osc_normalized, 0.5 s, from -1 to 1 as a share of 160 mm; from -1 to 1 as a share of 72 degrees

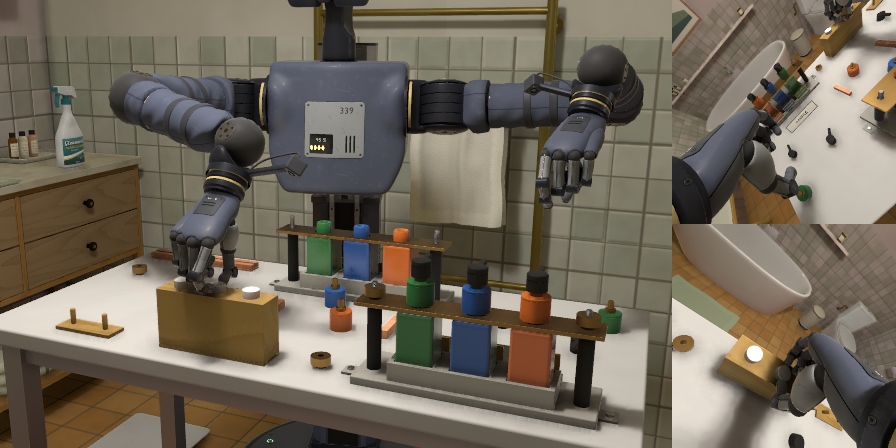R 692 -88 937, 1 0 -100, 96 -27 0, 13, tips 17 26 106, 17 65 108, 6 43 74, -10 40 66, -22 39 60. L 531 390 1042, 0 0 -100, -87 50 0, 36, tips 15 -12 112, 15 -82 113, 6 -43 74, -10 -40 66, -21 -39 60. Base. Camera 1655 211 1277, -96 -13 -24, -13 99 0

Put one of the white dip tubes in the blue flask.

[0.000, 0.000, 0.000, 0.000, 0.000, 0.000, 1.00, -0.002, 0.041, -0.017, 0.006, -0.043, -0.021, 0.000, 0.000, -0.023, 0.000, 0.000, -0.022, 0.005, 0.000, -0.013, 0.000, 0.000, 0.000, 0.000, 0.000, 0.000, 0.25, 0.000, 0.000, 0.000, 0.000, 0.000, 0.000, 0.000, 0.000, 0.000, 0.000, 0.000, 0.000, 0.000, 0.000, 0.000, 0.000, 0.000, 0.000]
